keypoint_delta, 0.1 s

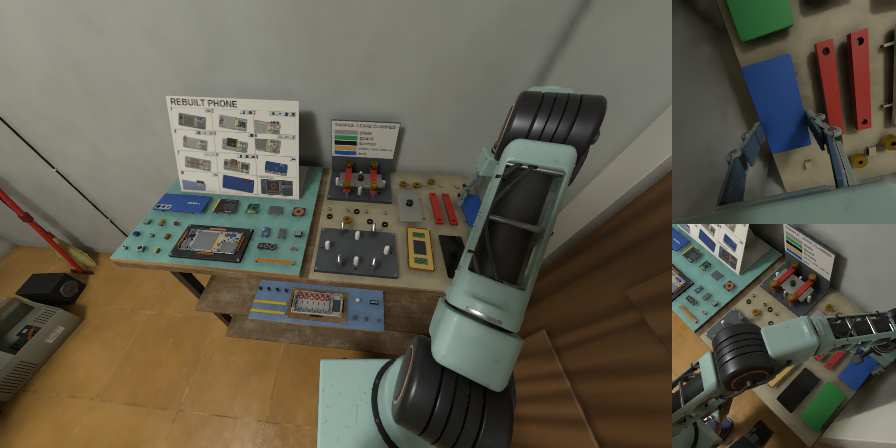R 461 544 575, -1 100 1, -99 -1 10, 71. Base. Head 0 49. Camera 559, 0 75 66, 100 0 0

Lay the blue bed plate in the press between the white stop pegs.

R500496500490500501510500499 B500500500
